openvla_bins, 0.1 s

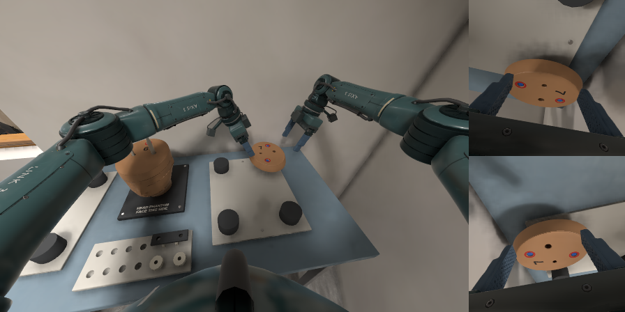R 220 -60 609, -34 75 56, 17 64 -75, 90. L 51 -41 590, 45 63 63, -16 -63 76, 90. Base. Head 0 40. Camera 459, 0 -76 -64

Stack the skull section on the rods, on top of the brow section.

128 131 131 128 128 128 209 128 131 131 128 128 128 208 128 128 128 128 128
